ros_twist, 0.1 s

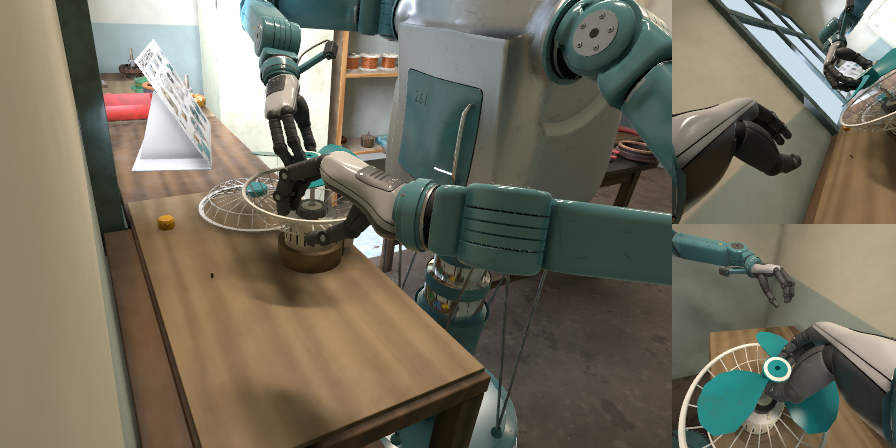R 388 -8 194, -28 36 -89, 70 71 7, 37, tips 15 19 125, 21 72 125, 4 70 125. L 490 213 206, 35 -60 -72, -36 62 -70, 28, tips 15 -25 125, 21 -68 125, 4 -69 125. Base. Camera 684 630 440, -44 -77 -46, -89 46 6

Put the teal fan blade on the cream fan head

right_twist: {linear: {x: -0.019, y: -0.006, z: -0.026}, angular: {x: -0.02, y: 0.07, z: -0.02}}
right_gripper: {position: 0.022}
right_thumb: {thumb_x: 0.000, thumb_y: 0.000, thumb_z: 0.000}
right_index: {index_x: 0.000, index_y: 0.000, index_z: 0.000}
right_middle: {middle_x: 0.000, middle_y: 0.000, middle_z: 0.000}
left_twist: {linear: {x: 0.000, y: 0.000, z: 0.000}, angular: {x: 0.00, y: 0.00, z: 0.00}}
left_gripper: {position: 0.028}
left_thumb: {thumb_x: 0.000, thumb_y: 0.000, thumb_z: 0.000}
left_index: {index_x: 0.000, index_y: 0.000, index_z: 0.000}
left_middle: {middle_x: 0.000, middle_y: 0.000, middle_z: 0.000}
cmd_vel: {linear: {x: 0.000, y: 0.000}, angular: {z: 0.00}}
